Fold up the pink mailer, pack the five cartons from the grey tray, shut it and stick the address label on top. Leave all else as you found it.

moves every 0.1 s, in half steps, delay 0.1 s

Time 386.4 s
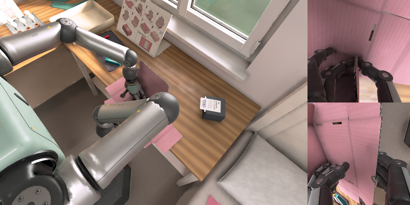C560 R469712342529586542435550443041t500470645i523528647m500530647r477531648e506606310 L471717389500600501422499562000t500504644i523439646m500490642r477438647e409616405

R530464529475498532500r500496499 Lr500506501
R533472532475500532500i500499499m500496500r500495499 Li500500502r500506500
R538482536475500532500i500498499r500494499 Li500499501r500505499
R540490539475500529500m500495499r500494498
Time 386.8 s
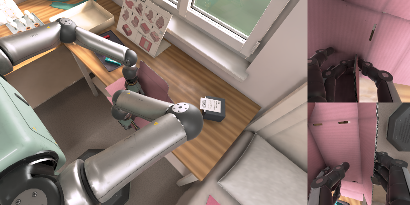C560 R474707346512596527428527436043t500470645i523530647m500531647r477531647e518596296 L472717389500600500422500562000t500505644i523440647m500490642r477440647e408616406

R543496542478500526500i500496499m500495499r500493498 Li500499499r500496499
R548502543485500522500m500495499 Li500498499r500495500
R546510541492502514500i500496499m500495499r500494499 Li500497499
R536514535496502507500i500495499m500495499 Lr500495501
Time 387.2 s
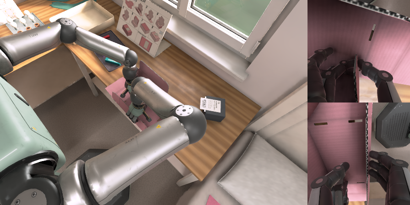C560 R482706353493599511426503433041t500470645i523530647m500529647r477528646e520595293 L472717389500600501421499562000t500504644i523440646m500490642r477442646e408616405

R527514526m500495499
R519510515i500494499 Li500497501
Rr500499500
Ri500493499r500502501
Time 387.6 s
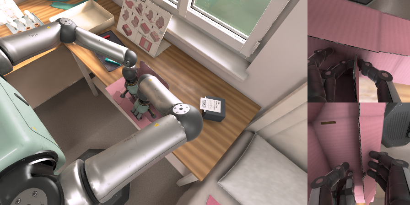C560 R487709358490599509425499434039t500470645i523530647m500528646r477525646e519597295 L472717389501600502421499562000t500504644i523438646m500489642r477441647e408616406

L494534500i500502501r500497500
R498494496t500497500i500495499m500499500r500505501 Li500503501r500495499
R482470469t500494500i500499499m500504500r500508500e514474480 Lr500493498
R476448441501500499500t500491500i500505499m500509500r500511500e522456460 Li500504501r500492498
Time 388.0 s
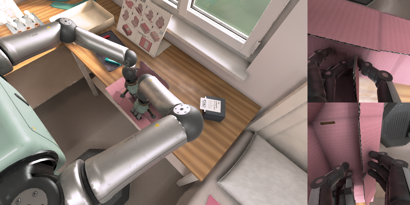C560 R486707357490599509425499434040t500469645i523529646m500527646r477528647e519597295 L472717389501600501421500562000t500504644i523438646m500489643r477441647e408616406

R488448422503500497500t500489500i500511500m500515500r500512500 Li500505501r500491498
R507456415504500496500t500488500i500515500m500514500r500512500 Li500506502r500499500
R528464413507500493500t500487500i500517500m500513500r500512500
R546474414507498493500t500487500i500514500m500511500r500512500
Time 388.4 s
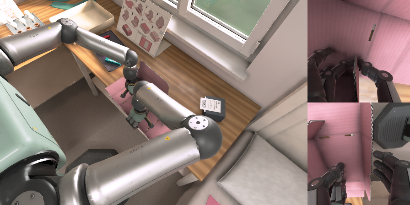C560 R485697341494599512425503434067t500458645i523541646m500542647r477542647e525588283 L472717389499600501421499562000t500504644i523438646m500489642r477434645e409616405

R562486418504498496500t500487500i500511500m500511500r500512500
R568504426t500488500i500509500m500511500r500511500e519494402
R564526439e512522418
R553552456e509548436
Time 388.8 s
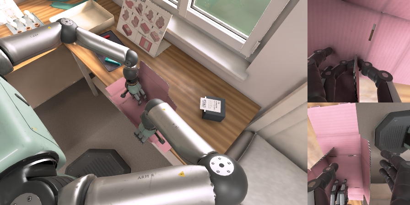C560 R498695324497599515426508433094t500444645i523556646m500555647r477556647e531585260 L472717389499600501421499562000t500504644i523438646m500489643r477435646e409616405

R532580478e505558477 L494536500
R518582504
R526542528499500499500
R538504544
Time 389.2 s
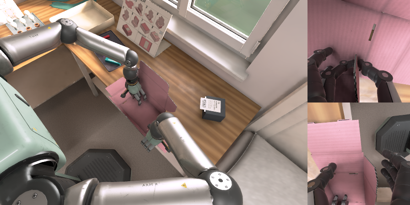C560 R505710320496599515426507433099t500441645i523557646m500558647r477558647e532596254 L472717389499600501421499562000t500504644i523438646m500489642r477435646e409616405

R539486554497502500500
R527486556496502499500
R496490560
R466496559499500499500r500498500
